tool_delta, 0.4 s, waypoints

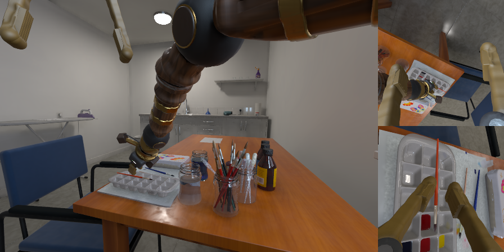R -185 210 564, -47 66 59, 49 -36 79, 15. L -142 -78 219, 0 100 0, -88 0 -48, 100. Camera 286, 0 11 99, 100 -1 0

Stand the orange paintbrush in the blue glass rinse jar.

R471509523500501499500 L500500500500500500500
